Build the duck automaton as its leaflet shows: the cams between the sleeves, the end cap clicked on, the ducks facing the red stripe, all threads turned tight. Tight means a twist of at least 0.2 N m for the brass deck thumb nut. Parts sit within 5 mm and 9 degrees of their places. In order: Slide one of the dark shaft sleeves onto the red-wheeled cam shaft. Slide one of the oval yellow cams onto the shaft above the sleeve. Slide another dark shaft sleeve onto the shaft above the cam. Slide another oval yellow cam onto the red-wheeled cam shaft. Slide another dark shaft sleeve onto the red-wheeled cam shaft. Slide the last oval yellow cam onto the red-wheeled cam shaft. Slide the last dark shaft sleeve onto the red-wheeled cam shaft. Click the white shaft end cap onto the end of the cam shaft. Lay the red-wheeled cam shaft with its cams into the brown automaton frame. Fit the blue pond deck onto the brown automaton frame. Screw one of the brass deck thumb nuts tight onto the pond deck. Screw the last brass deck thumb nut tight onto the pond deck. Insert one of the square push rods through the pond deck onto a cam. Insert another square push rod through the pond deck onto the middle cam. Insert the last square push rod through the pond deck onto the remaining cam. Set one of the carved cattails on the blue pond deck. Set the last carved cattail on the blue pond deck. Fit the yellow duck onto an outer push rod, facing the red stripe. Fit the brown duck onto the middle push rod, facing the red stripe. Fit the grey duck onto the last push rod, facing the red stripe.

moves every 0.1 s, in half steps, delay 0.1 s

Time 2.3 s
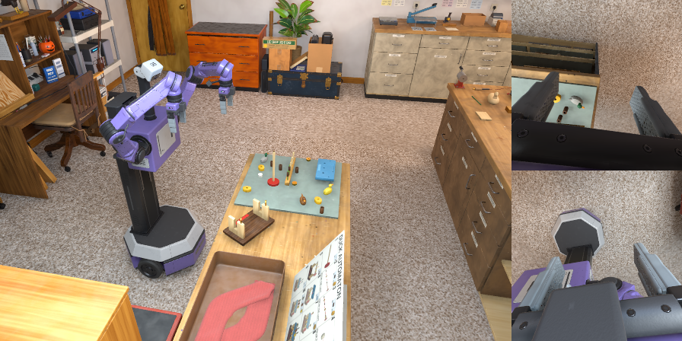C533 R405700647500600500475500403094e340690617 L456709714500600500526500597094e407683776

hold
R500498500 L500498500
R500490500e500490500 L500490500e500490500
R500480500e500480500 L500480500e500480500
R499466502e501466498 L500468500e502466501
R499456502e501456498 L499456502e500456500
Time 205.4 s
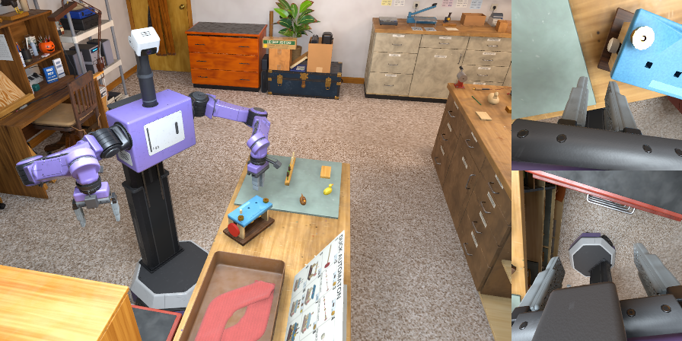C533 R373697480500600500404500474094e307675520 L500743592500600500445499417025e496700678

L561514630502482501500e485490618
L560512627503482500500e478486613
L560512627501482498500e472480609
L560510627501480498500e468476601
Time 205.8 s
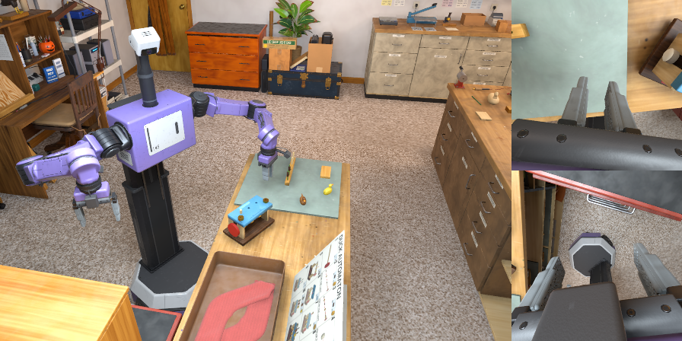C533 R374697480500600500404500474094e307675520 L511745613499600500454500411025e493698698

L560510627500482500500
L560512627500482500500
L562510625500482500500
L560510627501482498500
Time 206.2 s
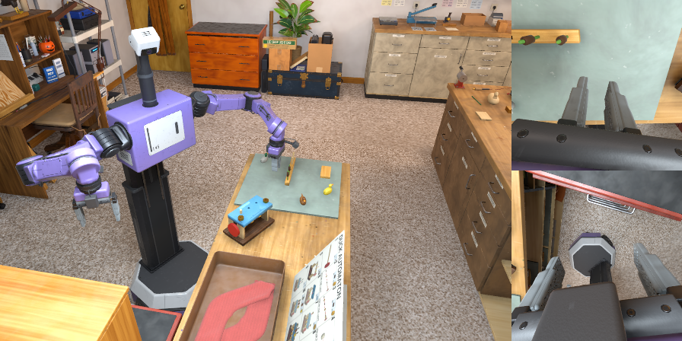C533 R373697480500600500404500474094e307675520 L522747637500600499465499406025e486692713

L560510627503484500500
L559512626502486501500
L560512624500486500500
L558510620500488500500
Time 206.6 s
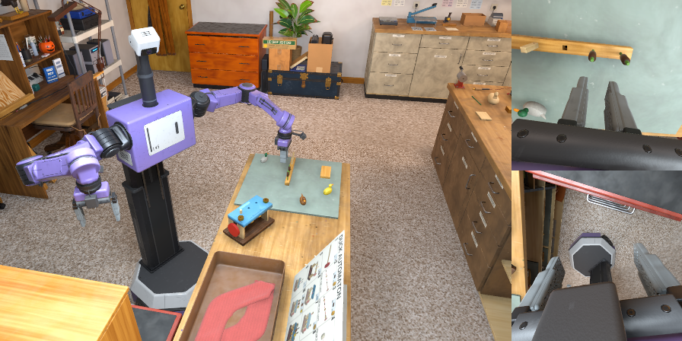C533 R373697480500600500404500474094e307675520 L531749656500600500473500404025e480686723

L553510609501490498500
L543516587
L529528559501496498500
L515530534
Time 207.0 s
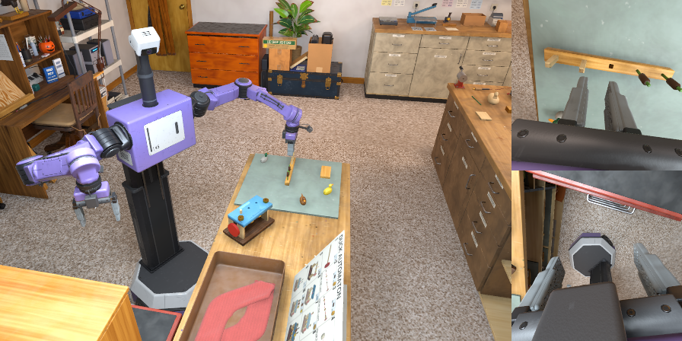C533 R373697480500600500404500474094e307675520 L540751674500600500478500402025e476684727

L505520514500498500500
hold
hold
hold
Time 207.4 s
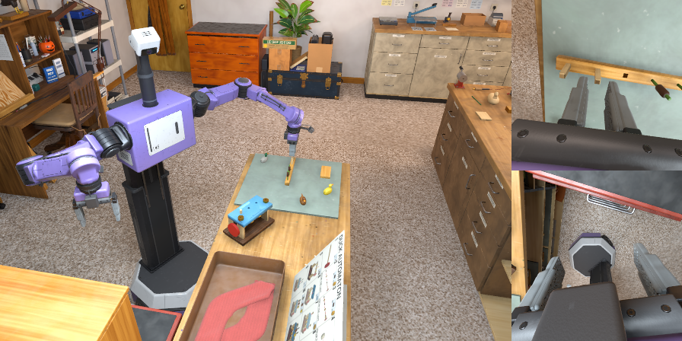C533 R373697480500600500404500474094e307675520 L541754676500600500479500402025e476684727

hold
L500520497
L500540497500502500500
L500550497
L500544500
